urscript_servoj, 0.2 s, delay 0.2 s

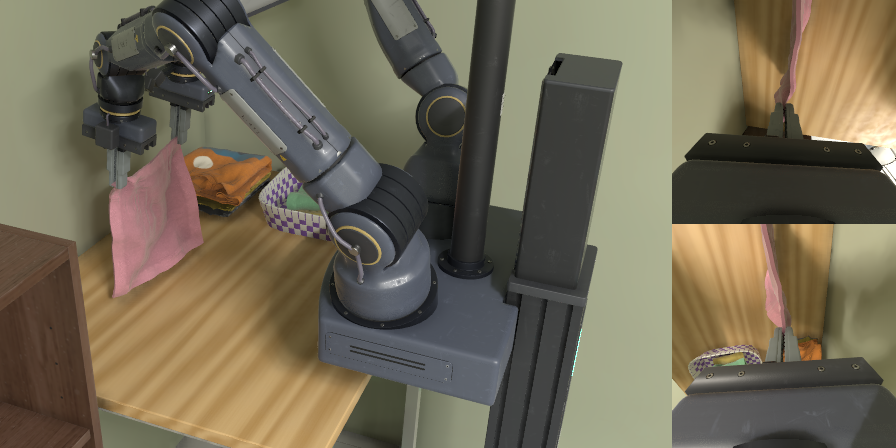R joints -4 41 18 83 -39 62 -54, 554 -112 252, 14 0 -99, 99 1 14, 3. L joints -8 42 16 83 -37 61 -52, 552 91 250, 14 0 -99, -99 0 -14, 3. Torso joints 550. Base. Camera -229 1159 866, 30 -83 -48, -93 -36 3
servoj([-0.0699, 0.7095, 0.3197, 1.4475, -0.6732, 1.0848, -0.9441]) # right
rq_move(249) # right
servoj([-0.1380, 0.7258, 0.2741, 1.4416, -0.6447, 1.0675, -0.9136]) # left
rq_move(248) # left
set_torso([0.550])
set_base([0.000, 0.000, 0.0000])

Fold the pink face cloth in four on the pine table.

servoj([-0.0699, 0.7090, 0.3198, 1.4485, -0.6742, 1.0835, -0.9451]) # right
rq_move(255) # right
rq_move(253) # left
